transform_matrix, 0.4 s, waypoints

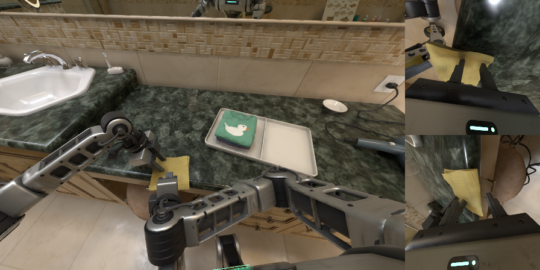R 304 74 29, 70 12 -70, -71 3 -70, 61. L 394 112 17, -2 -34 -94, 100 -7 0, 35. Base. Head -6 48. Camera 118 -8 463, 67 -7 -74, -10 -99 0
right matrix: 0.059 -0.709 0.702 0.304 -0.993 0.032 0.116 0.074 -0.105 -0.704 -0.702 0.029; gripper: 0.061
left matrix: 0.070 0.997 -0.022 0.394 0.937 -0.073 -0.342 0.112 -0.343 0.003 -0.939 0.017; gripper: 0.035
base: 0.000 0.000 0.000
head: -0.104 0.836

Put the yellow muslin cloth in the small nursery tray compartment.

right matrix: 0.040 -0.694 0.718 0.305 -0.995 0.036 0.090 0.079 -0.089 -0.719 -0.690 0.011
left matrix: 0.069 0.997 -0.025 0.394 0.937 -0.073 -0.342 0.112 -0.343 0.000 -0.939 0.016
base: 0.000 0.000 -0.001
